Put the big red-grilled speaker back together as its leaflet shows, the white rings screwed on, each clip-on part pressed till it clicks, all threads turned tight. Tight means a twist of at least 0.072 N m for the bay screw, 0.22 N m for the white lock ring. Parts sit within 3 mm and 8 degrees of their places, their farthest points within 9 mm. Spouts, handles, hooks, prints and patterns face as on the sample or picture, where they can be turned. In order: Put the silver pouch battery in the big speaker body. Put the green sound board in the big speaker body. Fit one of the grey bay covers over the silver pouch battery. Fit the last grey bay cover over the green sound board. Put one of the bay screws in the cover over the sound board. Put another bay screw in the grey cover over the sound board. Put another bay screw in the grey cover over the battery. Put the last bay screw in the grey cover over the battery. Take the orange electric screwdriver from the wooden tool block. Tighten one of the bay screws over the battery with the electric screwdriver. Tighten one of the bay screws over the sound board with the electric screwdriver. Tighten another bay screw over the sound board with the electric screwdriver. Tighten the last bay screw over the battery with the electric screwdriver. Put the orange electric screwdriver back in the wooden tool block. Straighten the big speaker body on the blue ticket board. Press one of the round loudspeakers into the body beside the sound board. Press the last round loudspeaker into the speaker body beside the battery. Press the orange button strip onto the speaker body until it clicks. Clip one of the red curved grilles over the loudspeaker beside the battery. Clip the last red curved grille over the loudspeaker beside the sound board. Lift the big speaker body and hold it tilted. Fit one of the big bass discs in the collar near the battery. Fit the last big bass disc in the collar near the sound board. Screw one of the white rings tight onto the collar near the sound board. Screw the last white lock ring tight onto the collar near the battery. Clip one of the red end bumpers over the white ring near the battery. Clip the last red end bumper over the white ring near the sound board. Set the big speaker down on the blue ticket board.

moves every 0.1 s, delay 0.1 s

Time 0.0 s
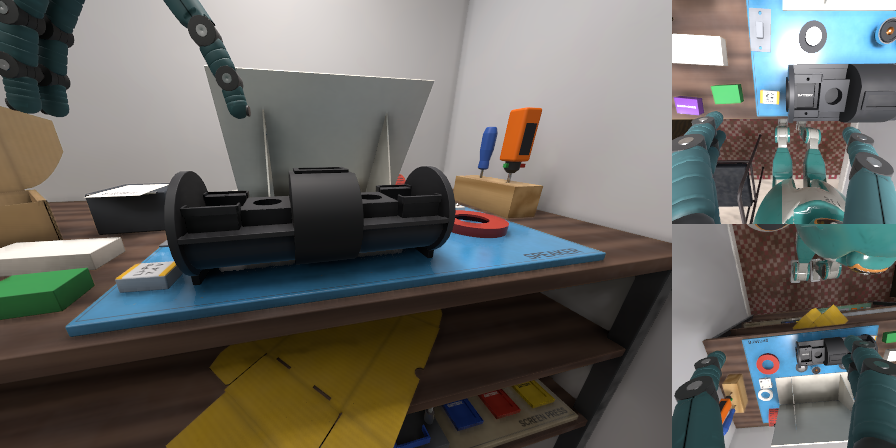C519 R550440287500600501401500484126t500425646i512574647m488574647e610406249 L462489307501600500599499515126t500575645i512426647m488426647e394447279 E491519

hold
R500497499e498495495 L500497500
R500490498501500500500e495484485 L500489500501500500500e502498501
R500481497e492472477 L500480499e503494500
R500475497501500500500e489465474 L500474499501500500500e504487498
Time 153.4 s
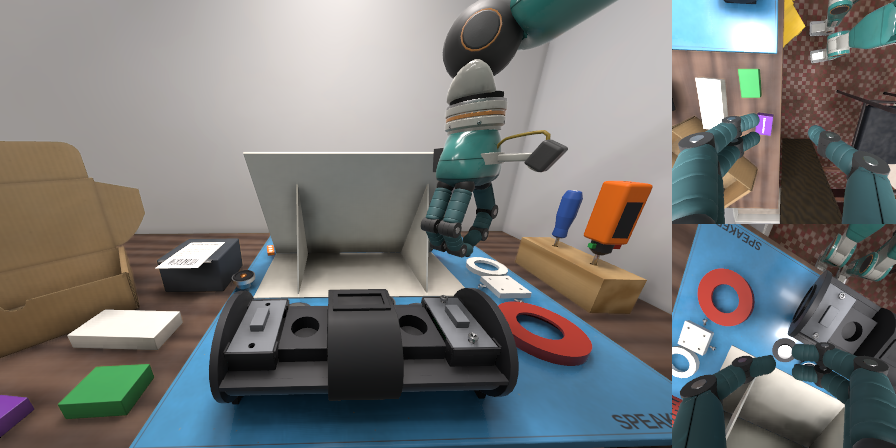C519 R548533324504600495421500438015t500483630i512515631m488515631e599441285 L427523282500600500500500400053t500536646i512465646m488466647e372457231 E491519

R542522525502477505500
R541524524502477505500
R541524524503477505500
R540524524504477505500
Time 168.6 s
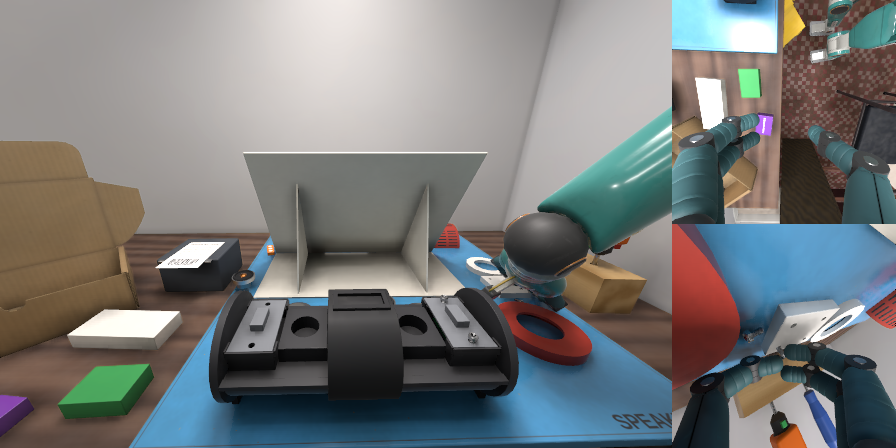C519 R592560347553561559459458581000t500490630i512508631m488504630e600466290 L427523282500600500500500400053t500536646i512465646m488466647e372457231 E491519

Rt500499500i500499500
R500500500t500498500i500502500m500502500
Rt500497500i500503500m500503500
R501498501t500496500i500505500m500505500
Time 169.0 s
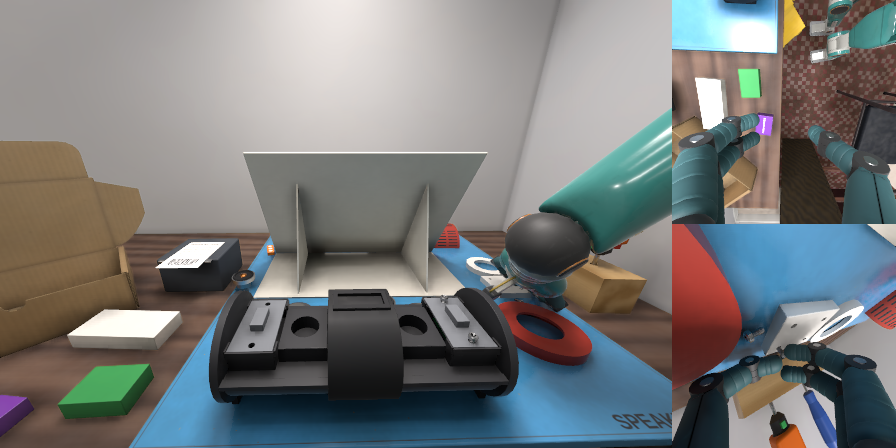C519 R592560347553561559458458580001t500489630i512509631m488504630e601466290 L427523282500600500500500400053t500536646i512465646m488466647e372457231 E491519

R501494502t500495500i500506500m500509501
R502492502m500508501
R502491502m500506501
R502492502i500501499
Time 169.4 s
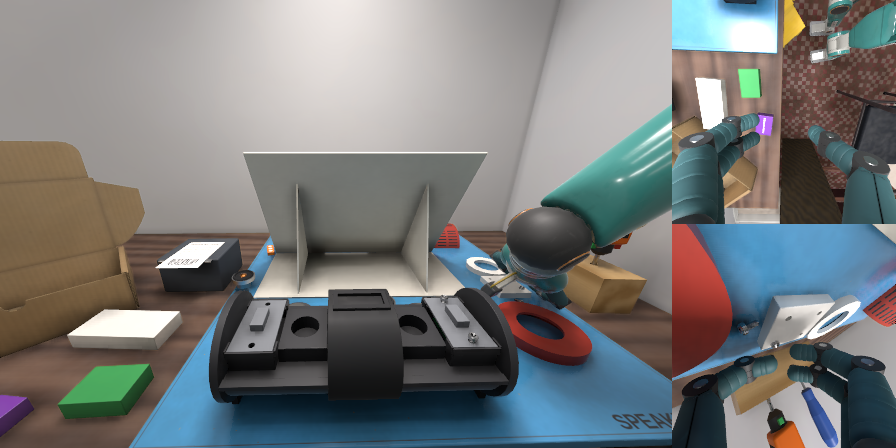C519 R593558348553561559458458580013t500484630i512515631m488513630e602463289 L427523282500600500500500400053t500536646i512465646m488466647e372457231 E491519

R502493502m500502500
hold
R500499501
hold
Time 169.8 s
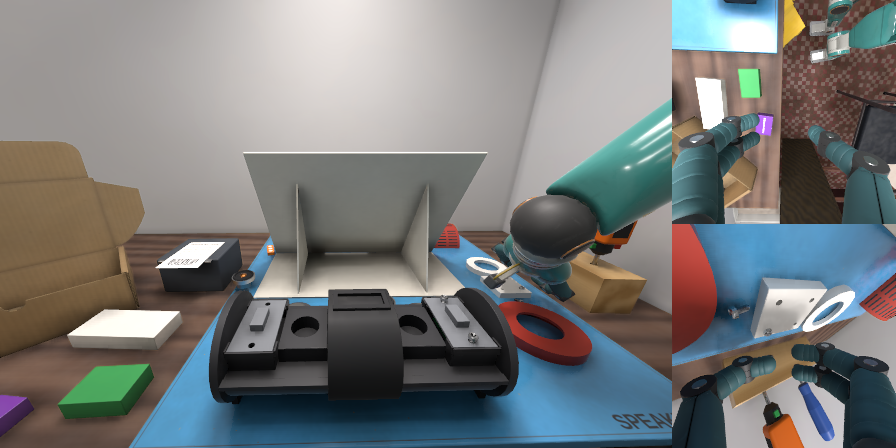C519 R594556348553561559458458580015t500483630i512515631m488515631e602462288 L427523282500600500500500400053t500536646i512465646m488466647e372457231 E491519

hold
R501499499502504504500
R501498497504507508500
R502496494507513514500
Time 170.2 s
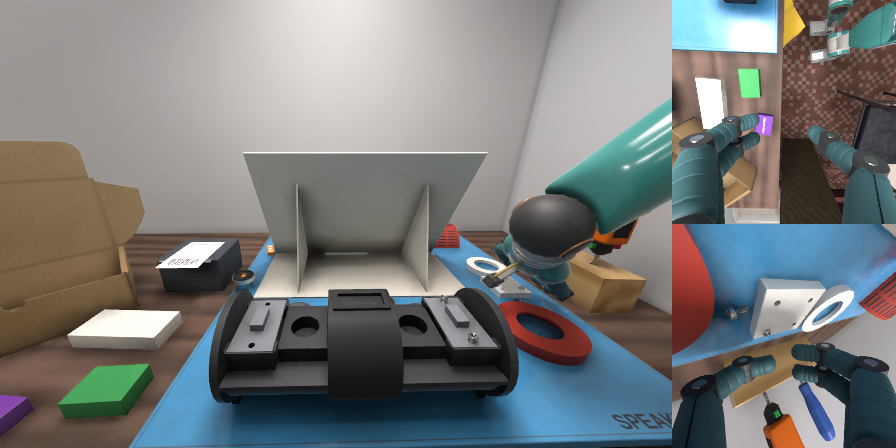C519 R594555348553562559463455581015t500483630i512515630m488515631e604462287 L427523282500600500500500400053t500536646i512465646m488466647e372457231 E491519

R503495493510518520500
R504495492512522523500e517496488
R504494491513524524500
R503493491512526524500
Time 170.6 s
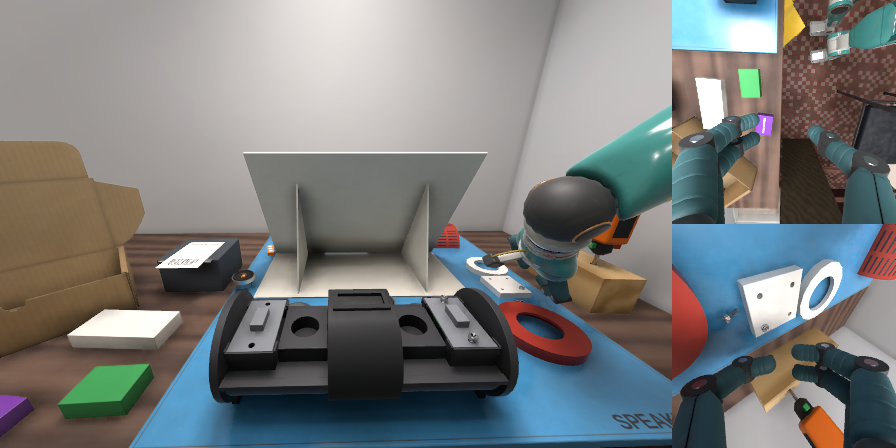C519 R595553345549568554503436577015t500483630i512515630m488515631e611461282 L427523282500600500500500400053t500536646i512465646m488466647e372457231 E491519

R504494491511527524500
R504494491512527523500
R504494491511527522500
R503495492510528522500
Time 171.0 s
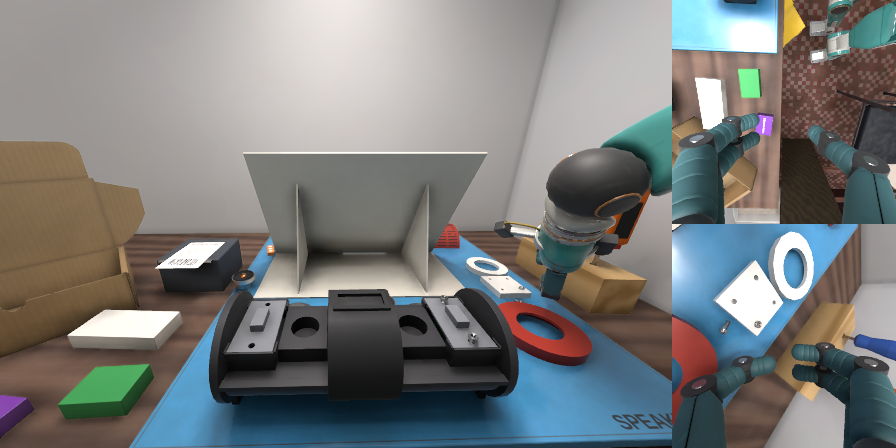C519 R596551341544576548554435553015t500483630i512515630m488515631e619460276 L427523282500600500500500400053t500536646i512465646m488466647e372457231 E491519

R503495493510529522500
R503496493509530521500
R502496494508530520500e507497492
R501498496508531519500e505497494
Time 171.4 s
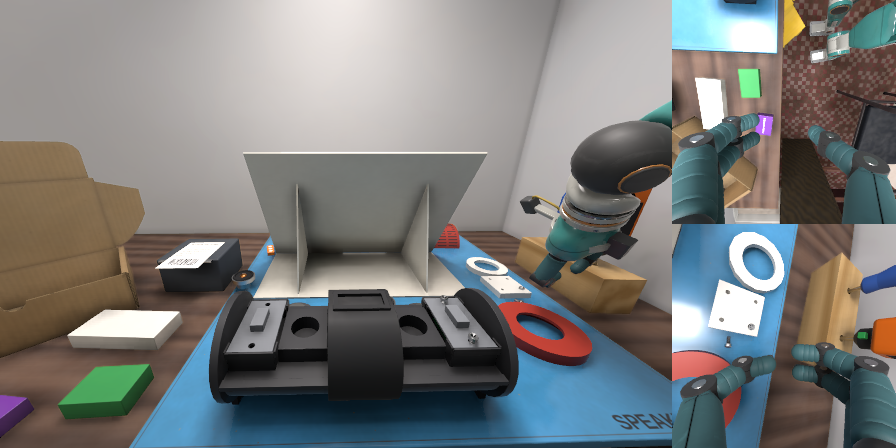C519 R597549337537583541588454512015t500483630i512515630m488515631e623460271 L427523282500600500500500400053t500536646i512465646m488466647e372457231 E491519

R500498498508532519500e504499495
R500498498507532518500
R500500499506532517500
R499501500505533517500
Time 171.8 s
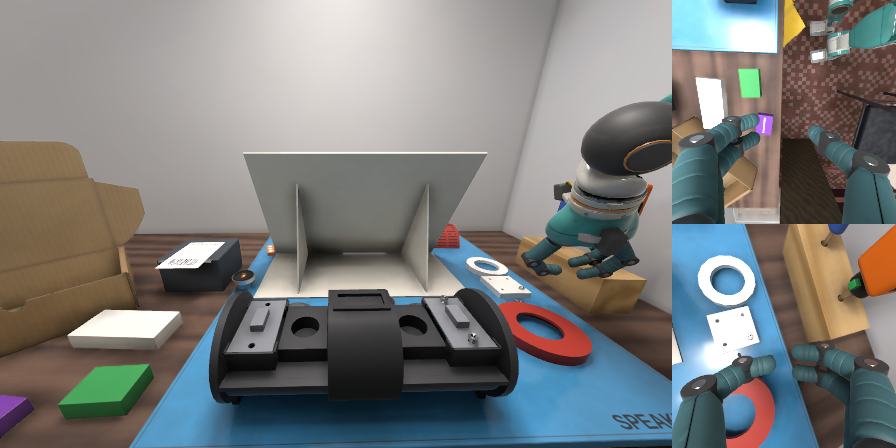C519 R597548336531588535591482463015t500483630i512515630m488515631e625460269 L427523282500600500500500400053t500536646i512465646m488466647e372457231 E491519

R499501501505533517500
R498502503505534515500
R497503503504534514500
R496503505503534514500e496502505
